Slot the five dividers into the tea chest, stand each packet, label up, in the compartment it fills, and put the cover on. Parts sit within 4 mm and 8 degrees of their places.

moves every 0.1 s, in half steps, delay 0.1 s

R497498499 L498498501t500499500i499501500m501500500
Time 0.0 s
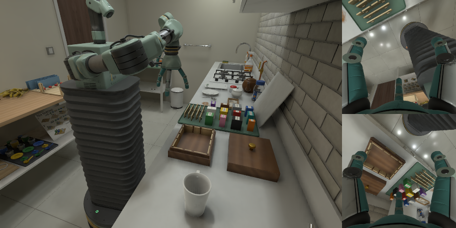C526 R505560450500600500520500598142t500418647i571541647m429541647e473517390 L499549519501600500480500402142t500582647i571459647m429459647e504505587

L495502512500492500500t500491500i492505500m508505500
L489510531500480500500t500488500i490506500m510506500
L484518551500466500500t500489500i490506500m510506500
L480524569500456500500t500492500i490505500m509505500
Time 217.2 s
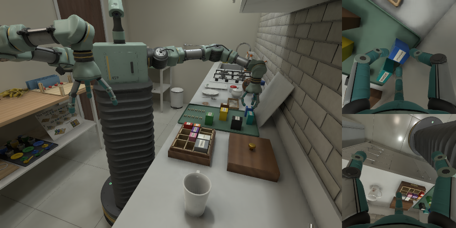C526 R432560403500600500549500587142t500418646i571541646m429541646e362511403 L637610517500600500573500568052t500534646i529483647m471483646e575531545

hold
hold
hold
hold
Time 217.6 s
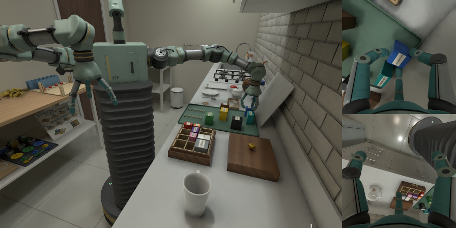C526 R432560403500600500549500587142t500418646i571541646m429541646e362511403 L637613517500600500573500568052t500534646i529483647m471483646e575532545

hold
Lt500496500i495503500m504502500
hold
Lt500496500m504502500
Lt500496500i495503500m504502500
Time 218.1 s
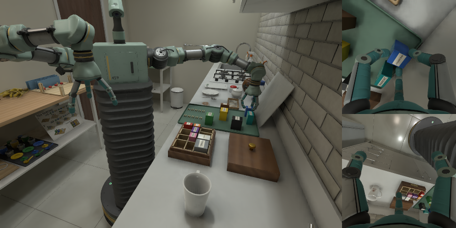C526 R432560403500600500549500587142t500418646i571541646m429541646e362511403 L637613517500600500573500568045t500531646i526485647m473485647e575532545

Lt500499500i497502499m502501499
Lt500495498i492505497m507504497
Lt500491497i487507494m512507495
Lt500489496i487508494m513508495
Li488507495
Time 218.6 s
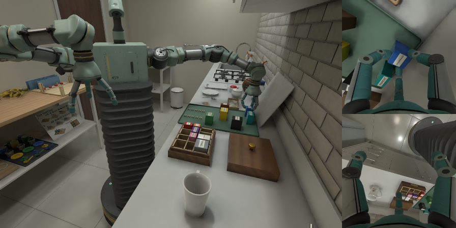C526 R432560403500600500549500587142t500418646i571541646m429541646e362511403 L636613517500600500573500568041t500530646i523487646m475485646e575532545

Li489506496
hold
hold
L496480502
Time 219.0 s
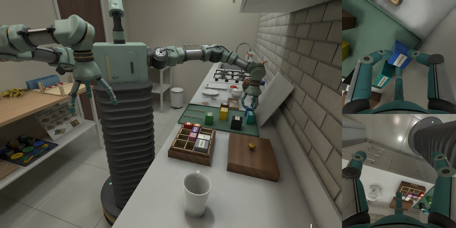C526 R432560403500600500549500587142t500418646i571541646m429541646e362511403 L637613517500600500573500568039t500529646i522487646m476486646e575532545

L496460502
L496424500
L491398496
L475388486498500501500m511509496e490468523
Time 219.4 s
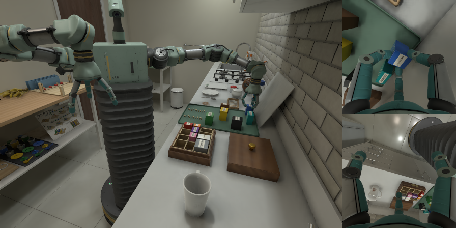C526 R432560403500600500549500587142t500418646i571541646m429541646e362511403 L636609517500600500573500568039t500529646i522487646m476486646e574530546

L455396474e486470530
L430420453
L408446437
L392470423
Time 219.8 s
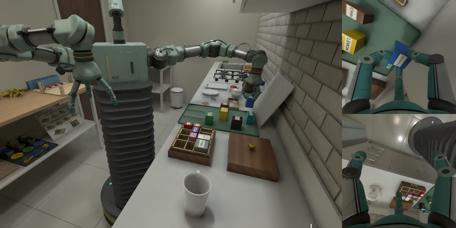C526 R432560403500600500549500587142t500418646i571541646m429541646e362511403 L632593513500600499573500568039t500529646i522487646m475486646e572525551

L383484419
L377492415501502502500
L376496414
L374498415e509514486
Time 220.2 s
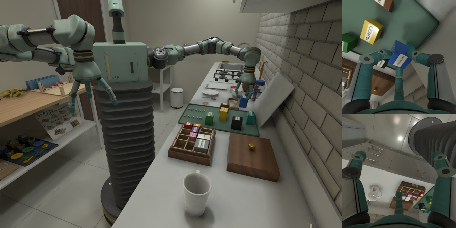C526 R432560403500600500549500587142t500418646i571541646m429541646e362511403 L615589501501600500573500568039t500529646i522487646m475486646e570521555

L375498412e515526476
L375496412
L376496414i491507496m512509495
L376496414500502500500
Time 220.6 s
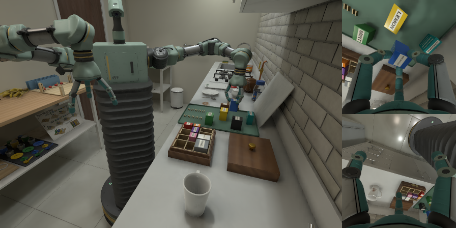C526 R432560403500600500549500587142t500418646i571541646m429541646e362511403 L596589487500600500574500568039t500529646i522487646m475486646e571524553

L376496414
L376496414
L376496414
L376496414
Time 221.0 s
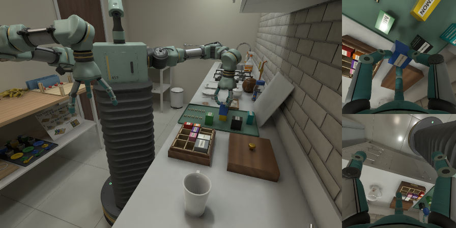C526 R432560403500600500549500587142t500418646i571541646m429541646e362511403 L577589473501600500574499567039t500530646i522488646m475486646e575530544

L376496414
L376496414501502502500
L376496414e504566351
L376496414
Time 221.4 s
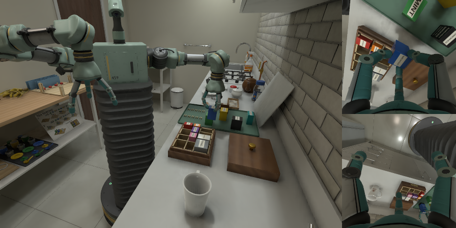C526 R432560403500600500549500587142t500418646i571541646m429541646e362511403 L558589460501600500574500567039t500530646i522488646m475486646e578541526

L377496415500502500500
L383496419
L391496426e468518361
L405496435e470502382
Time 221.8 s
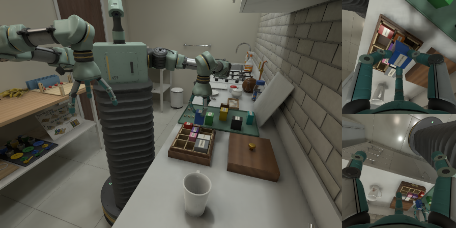C526 R432560403500600500549500587142t500418646i571541646m429541646e362511403 L539589446500600500575500566039t500530646i522488646m475486646e577549502

L417498444e470490400
L431508455
L445518463498502501500
L460522476
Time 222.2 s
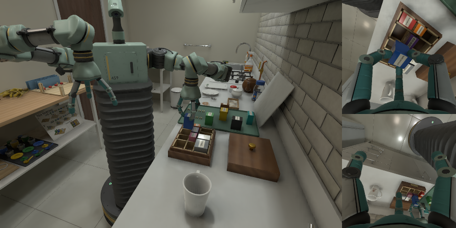C526 R432560403500600500549500587142t500418646i571541646m429541646e362511403 L526589436500600500575500566039t500530646i522488646m475486646e572549486

L474522484t500489496i491506496m512510494
L485514492
hold
hold
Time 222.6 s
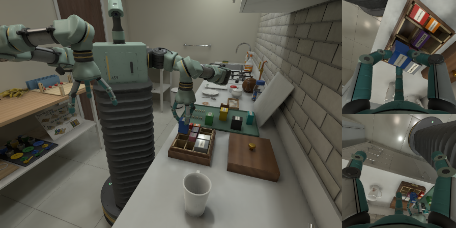C526 R432560403500600500549500587142t500418646i571541646m429541646e362511403 L521593433500600500576500566039t500530646i522488646m475487646e569552480

hold
hold
Li492506497
hold
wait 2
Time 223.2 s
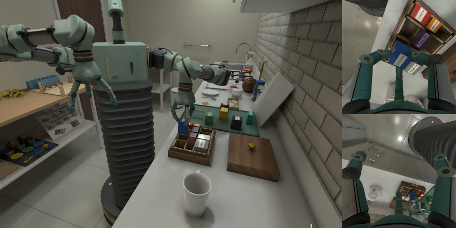C526 R432560403500600500549500587142t500418646i571541646m429541646e362511403 L520594432500600499576501566039t500530646i523488646m476487646e569552480

hold
L499498503501500497500
L499502503499500494500
L497506504
L497510504499500494500
L497512504
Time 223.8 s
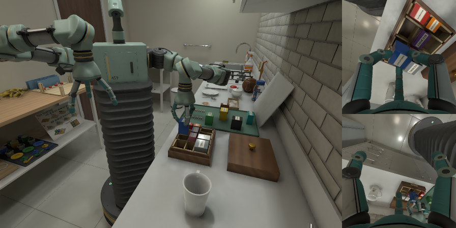C526 R432560403500600500549500587142t500418646i571541646m429541646e362511403 L521594433502600499575499566039t500530646i523488646m476487646e569552480

L497514504
L496514502
L498512501
L498512501
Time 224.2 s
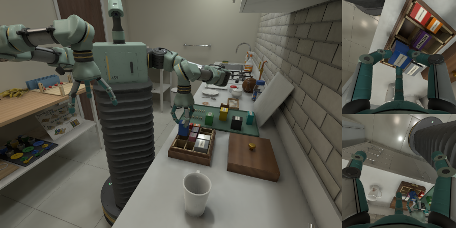C526 R432560403500600500549500587142t500418646i571541646m429541646e362511403 L521597433503600499576498566039t500530646i523488646m476487646e569553480

L498512501i492505497m511511494
L499514503
L499514503
L499514503
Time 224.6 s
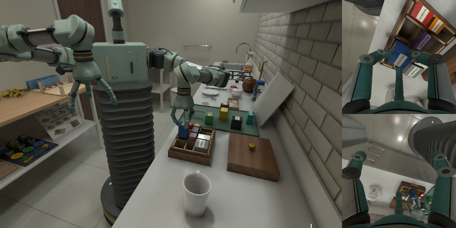C526 R432560403500600500549500587142t500418646i571541646m429541646e362511403 L521599433503600499575498566039t500530646i523488646m476487646e569554480

L499512503
L496512502
L496514502
L496514502
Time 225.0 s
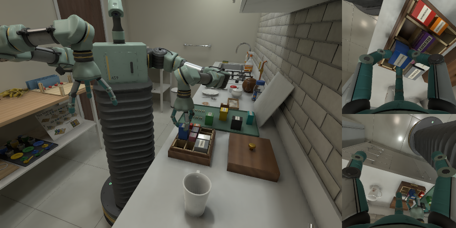C526 R432560403500600500549500587142t500418646i571541646m429541646e362511403 L521601433503600499575498566039t500530646i523488646m476487646e569556481

L498514501
L498512501
L499512503
L499514503
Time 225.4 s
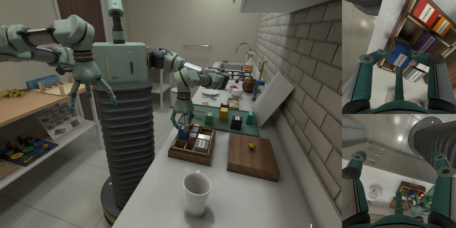C526 R432560403500600500549500587142t500418646i571541646m429541646e362511403 L521604433503600499575498566039t500530646i523488646m476487646e568558481

L499514503
L498514501i493505497
L496512502
L496512502
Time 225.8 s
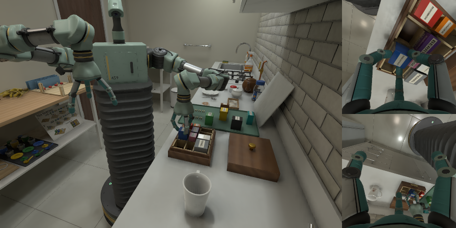C526 R432560403500600500549500587142t500418646i571541646m429541646e362511403 L521606433503600499575498566039t500530646i523488646m476487646e568559482

L497512504
L499514503
L499514503
L498514501
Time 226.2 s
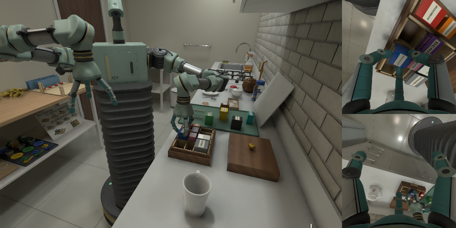C526 R432560403500600500549500587142t500418646i571541646m429541646e362511403 L520609433503600499576498566039t500530646i523488646m476487646e568560482

L498510501
L498506501
hold
hold
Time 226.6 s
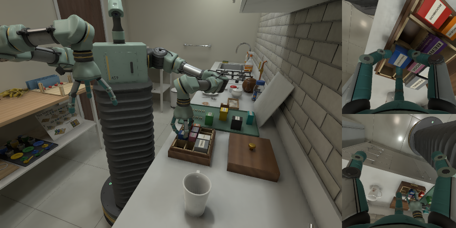C526 R432560403500600500549500587142t500418646i571541646m429541646e362511403 L521611433503600499576498566039t500530646i523488646m476487646e568562482

hold
Lt499489496i494504498
hold
hold
L499498503
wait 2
Lt500494498i496502499m506506497
Lt500499500i499500500m501501500
Lt500501500i501499500m499499500
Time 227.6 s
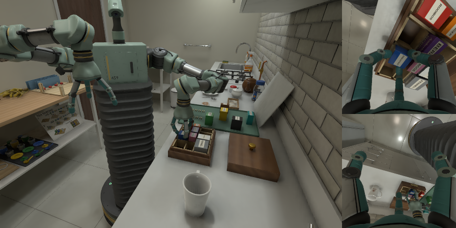C526 R432560403500600500549500587142t500418646i571541646m429541646e362511403 L521611433503600499575498566040t500530646i523488646m475487646e568562483

Lt500503500i503499500m498499500
Lt500503500i503498500m498499500
Li503499500
hold
Lt500499500i504498500m498499500
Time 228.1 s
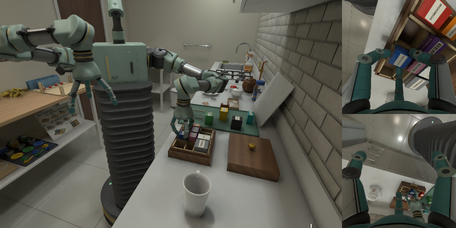C526 R432560403500600500549500587142t500418646i571541646m429541646e362511403 L521611433503600499575498566047t500534646i526486646m473485646e568562483

Lt500499500
Lt500500501i502498500m498498500
Lt500501500
Li500499500
hold
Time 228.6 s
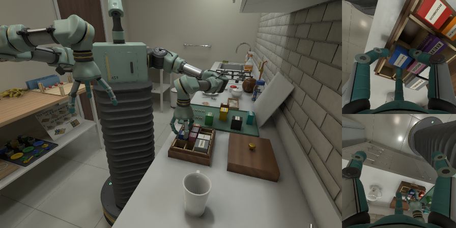C526 R432560403500600500549500587142t500418646i571541646m429541646e362511403 L521611433503600499576498566051t500534646i529484646m471483646e568562483

hold
L500480504t500497500i497501500m502501500
L505464509t500496500i496502500m504502500
L517450525500508500500t500496500
L534450543500516500500t500496500i496502500m503502500
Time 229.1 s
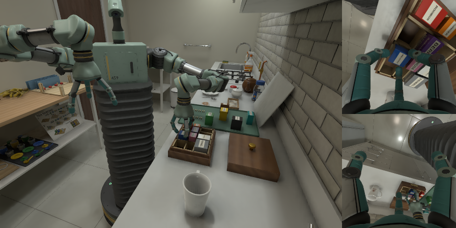C526 R432560403500600500549500587142t500418646i571541646m429541646e362511403 L521609433503600499575498566046t500531646i526485646m473484646e568561483

L555464571500526500500t500500501i499500500m500500501
L573478593500530500500t500497499i495503498m504503499
L587490610501532502500t500498500i499501500m502501500
L593496618501532502500t500496499i496503499m504503499
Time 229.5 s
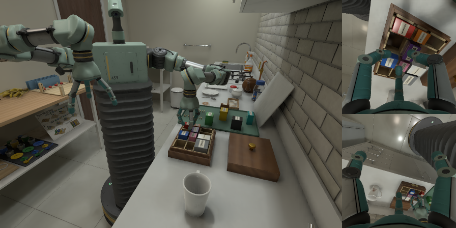C526 R432560403500600500549500587142t500418646i571541646m429541646e362511403 L530604443503600499583498555040t500528646i523486646m475486646e573555493

L596496619501534502500t500493498i492505497m508505497
L596498619500534500500t500499500i498501500m502501500
L596496619500534500500t500502501i503498501m498499501
L596496619502534499500
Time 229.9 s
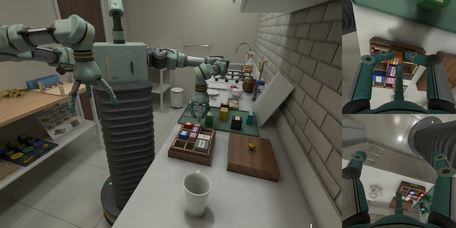C526 R432560403500600500549500587142t500418646i571541646m429541646e362511403 L545604461502600499592499539029t500524645i518489645m480489645e578546520

L597496621502532499500
L597496621500532500500i502499501
L597496621500532500500e449408623
L597496621500534500500e446420607
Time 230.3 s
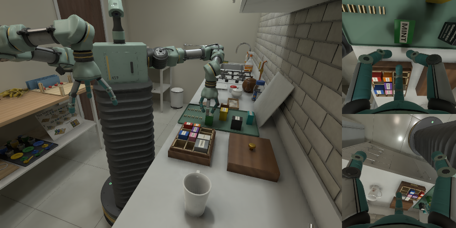C526 R432560403500600500549500587142t500418646i571541646m429541646e362511403 L561604480502600499597499522038t500527647i523487646m477487646e575531545

L597498621500534500500
L597498621500534500500
L597498621500534500500
L596496619500534500500
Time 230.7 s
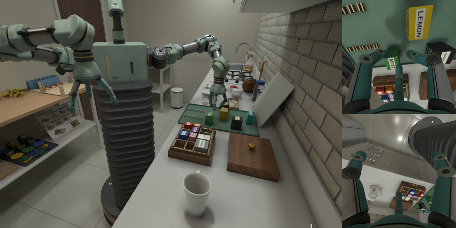C526 R432560403500600500549500587142t500418646i571541646m429541646e362511403 L576604498501600499600499504038t500527647i524486647m477487646e566518562

L592496615502534499500
L586496608502534499500e472484533
L578496597502534499500e479490525
L567498585500532500500
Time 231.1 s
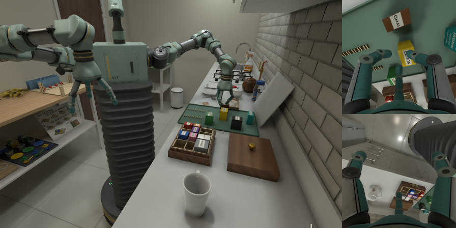C526 R432560403500600500549500587142t500418646i571541646m429541646e362511403 L591604516500600500599500486038t500527647i524486647m477487646e559512569

L555502571500528500500
L542506555500522500500
L529508539
L518506527
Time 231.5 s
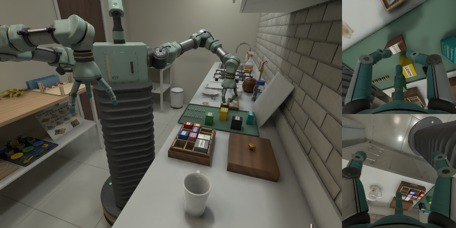C526 R432560403500600500549500587142t500418646i571541646m429541646e362511403 L600605526499600500596500472038t500527647i524486647m477487646e557512572

L508506516
L502504508
hold
L498500501
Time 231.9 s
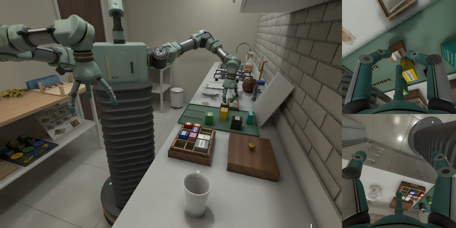C526 R432560403500600500549500587142t500418646i571541646m429541646e362511403 L602606529500600500596500470038t500527647i524486647m477487646e558512572

L498498501
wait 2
L498512501
L499526498
L499536498499500498500
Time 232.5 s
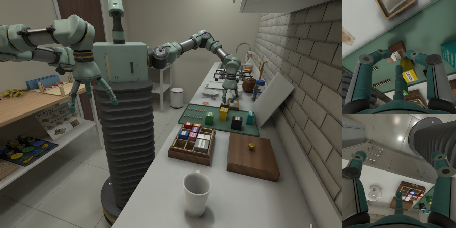C526 R432560403500600500549500587142t500418646i571541646m429541646e362511403 L602608529500600500596500470038t500527647i524486647m477487646e558513571

L500534500
L498522501
hold
L496502502
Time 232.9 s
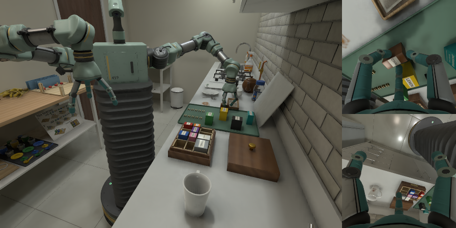C526 R432560403500600500549500587142t500418646i571541646m429541646e362511403 L602612528500600500596500470038t500527647i524486647m477487646e559515571

hold
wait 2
Lt500495500i495503500m504502500
hold
Lt500495500m504502500
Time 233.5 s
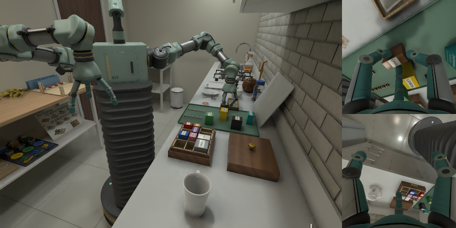C526 R432560403500600500549500587142t500418646i571541646m429541646e362511403 L602613529500600500596500470037t500526647i523487647m477487646e560515571

Lt500495500i495503500m504502500
Lt500497499i496502498m504502499
Lt500493497i490505495m509505496
Lt500490495i486508492m514508493
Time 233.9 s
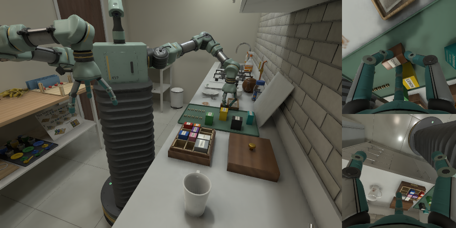C526 R432560403500600500549500587142t500418646i571541646m429541646e362511403 L602613528500600499596500470029t500522647i519489647m480488647e560515571

Lm514508493
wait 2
L498480501
L498460501i487507494
L497426499e483474511
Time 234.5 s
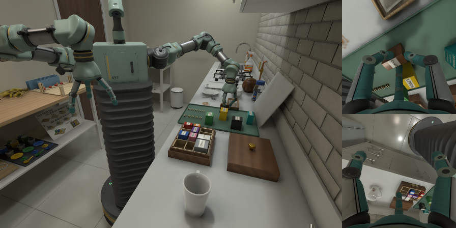C526 R432560403500600500549500587142t500418646i571541646m429541646e362511403 L602613528500600500596500470027t500521646i518490646m480489646e559515571

L493402495e479462511
L484390482500502500500e479456507
L473396462e486460498
L459420435
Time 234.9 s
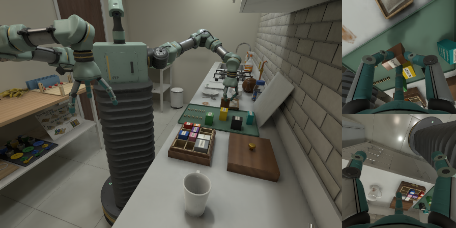C526 R432560403500600500549500587142t500418646i571541646m429541646e362511403 L602600528501600500596499470027t500521646i518490646m480489646e556510573

L446444411
L436468391
L431484381
L426492376501502502500
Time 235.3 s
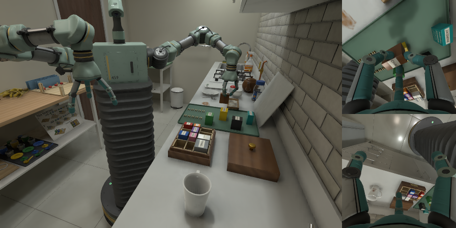C526 R432560403500600500549500587142t500418646i571541646m429541646e362511403 L595590516501600500595499470027t500521646i518490646m480489646e556506570

L425496374e555540437
L423496375
L425498374i487506494m514506493
L425496374
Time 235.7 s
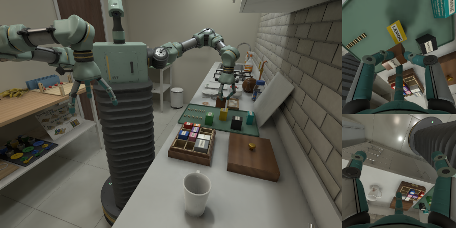C526 R432560403500600500549500587142t500418646i571541646m429541646e362511403 L584589496500600500595500469027t500521646i518490646m480489646e564510561

L425498374500502500500
L425496374
L427498378
L431498385
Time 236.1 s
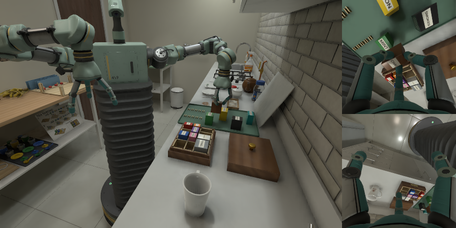C526 R432560403500600499549500587142t500418646i571541646m429541646e362511403 L573589476501600501595500468026t500520646i518489646m481489646e574523546

L435498392498500501500
L441496404
L446496418500502500500e500568380
L454506434e498536411
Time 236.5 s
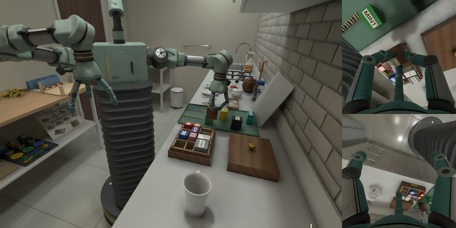C526 R432560403500600500549500587142t500418646i571541646m429541646e362511403 L563589459500600500595500468026t500520646i518489646m481489646e578546526

L464516449
L474522464
L483520477
L492514489
